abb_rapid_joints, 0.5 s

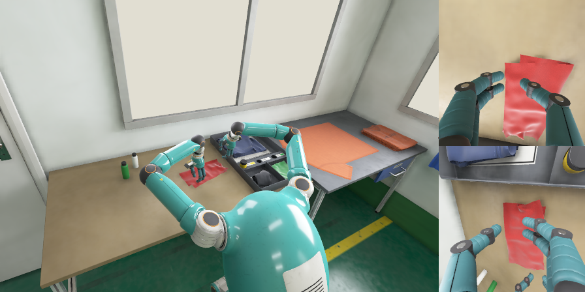R joints 134 67 -80 104 88 -81 -119, 596 -125 923, 41 6 -91, -90 -12 -41, 35, tips 0 -27 145, 12 26 147, -12 26 147. L joints 125 54 -74 97 -79 95 85, 521 79 859, -1 0 -100, 97 24 -1, 26, tips 0 22 145, 12 -21 147, -12 -20 147. Torso joints 303. Base. Camera -362 509 1727, 70 -45 -55, -49 -87 8
T_ROB_R: MoveAbsJ [134.4,66.8,-80.5,104.0,88.1,-80.8,-119.1], vmax, fine, tool0;
T_ROB_R: g_MoveTo 35.3;
T_ROB_R: Set_thumb [0.0,-26.7,145.5];
T_ROB_R: Set_index [11.5,25.7,146.6];
T_ROB_R: Set_middle [-11.5,25.6,146.9];
T_ROB_L: MoveAbsJ [125.5,54.5,-73.6,97.0,-79.0,94.7,85.0], vmax, fine, tool0;
T_ROB_L: g_MoveTo 25.9;
T_ROB_L: Set_thumb [0.0,22.2,145.4];
T_ROB_L: Set_index [11.5,-21.2,146.7];
T_ROB_L: Set_middle [-11.5,-20.4,146.7];
Set_torso [302.6];
Set_base [0.0,0.0,0.0];

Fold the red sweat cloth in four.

T_ROB_R: Set_thumb [0.0,-26.4,145.4];
T_ROB_R: Set_index [11.5,25.8,146.5];
T_ROB_R: Set_middle [-11.5,25.2,146.8];
T_ROB_L: MoveAbsJ [124.7,54.1,-73.9,95.8,-80.0,94.0,83.8], vmax, fine, tool0;
T_ROB_L: g_MoveTo 28.2;
T_ROB_L: Set_thumb [0.0,23.2,145.4];
T_ROB_L: Set_index [11.5,-21.4,146.8];
T_ROB_L: Set_middle [-11.5,-22.0,146.7];
Set_base [0.0,0.2,0.0];
